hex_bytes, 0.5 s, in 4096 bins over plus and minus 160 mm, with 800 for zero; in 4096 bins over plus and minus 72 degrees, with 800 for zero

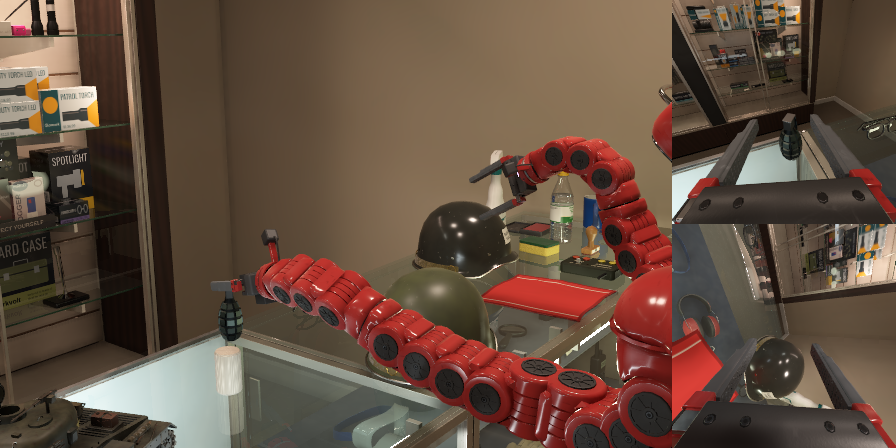R 320 372 1815, -62 51 60, -19 -84 51, 80. L -207 475 1540, -56 24 79, 82 0 58, 76. Camera 1577, 0 23 97, 100 2 0

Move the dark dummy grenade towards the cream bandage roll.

7F98017FC80080080000080880F8118008008000BD
